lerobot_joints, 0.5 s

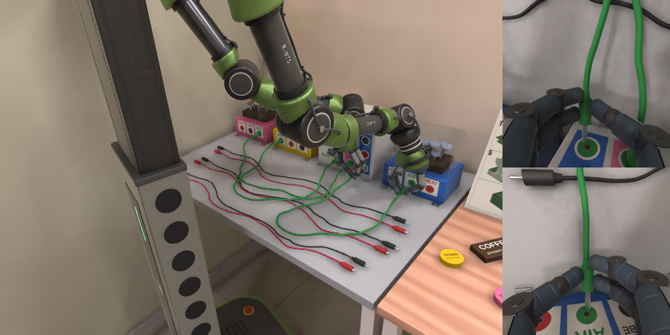R joints -2 13 67 -31 -71 -97, 563 -236 50, 2 16 -99, -31 94 14, 5, tips 0 -11 143, 12 11 146, -12 12 146. L joints -35 23 53 -19 -89 -42, 520 -69 51, 14 -29 -95, -13 94 -31, 5, tips 0 11 144, 12 -11 146, -12 -12 146. Torso joints 829. Base. Camera -267 -834 701, 41 77 -49, 86 -51 -10
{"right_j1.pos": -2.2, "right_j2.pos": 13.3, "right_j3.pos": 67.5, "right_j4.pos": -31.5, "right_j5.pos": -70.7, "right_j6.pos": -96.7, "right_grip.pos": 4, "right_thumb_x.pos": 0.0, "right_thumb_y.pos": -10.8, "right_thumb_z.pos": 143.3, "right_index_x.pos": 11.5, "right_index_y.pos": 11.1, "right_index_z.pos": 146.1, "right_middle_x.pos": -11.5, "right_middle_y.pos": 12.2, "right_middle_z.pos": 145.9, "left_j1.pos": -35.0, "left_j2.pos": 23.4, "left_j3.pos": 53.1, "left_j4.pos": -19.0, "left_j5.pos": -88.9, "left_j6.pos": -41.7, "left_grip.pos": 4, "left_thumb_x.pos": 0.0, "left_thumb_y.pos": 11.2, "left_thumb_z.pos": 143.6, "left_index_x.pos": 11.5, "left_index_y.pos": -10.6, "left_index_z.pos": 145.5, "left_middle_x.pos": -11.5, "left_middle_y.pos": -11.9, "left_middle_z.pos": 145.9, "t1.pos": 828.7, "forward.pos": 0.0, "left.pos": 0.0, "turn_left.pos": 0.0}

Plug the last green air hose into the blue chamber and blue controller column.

{"right_j1.pos": -2.4, "right_j2.pos": 15.2, "right_j3.pos": 64.7, "right_j4.pos": -32.0, "right_j5.pos": -70.8, "right_j6.pos": -95.8, "right_grip.pos": 0, "right_thumb_x.pos": 0.0, "right_thumb_y.pos": 6.8, "right_thumb_z.pos": 134.7, "right_index_x.pos": 11.5, "right_index_y.pos": -4.5, "right_index_z.pos": 139.3, "right_middle_x.pos": -11.5, "right_middle_y.pos": -3.3, "right_middle_z.pos": 139.2, "left_j1.pos": -33.8, "left_j2.pos": 25.1, "left_j3.pos": 50.0, "left_j4.pos": -18.6, "left_j5.pos": -87.6, "left_j6.pos": -41.6, "left_grip.pos": 0, "left_thumb_x.pos": 0.0, "left_thumb_y.pos": -7.5, "left_thumb_z.pos": 134.4, "left_index_x.pos": 11.5, "left_index_y.pos": 4.4, "left_index_z.pos": 138.7, "left_middle_x.pos": -11.5, "left_middle_y.pos": 3.8, "left_middle_z.pos": 139.0, "t1.pos": 828.8, "forward.pos": 0.1, "left.pos": 0.0, "turn_left.pos": 0.0}
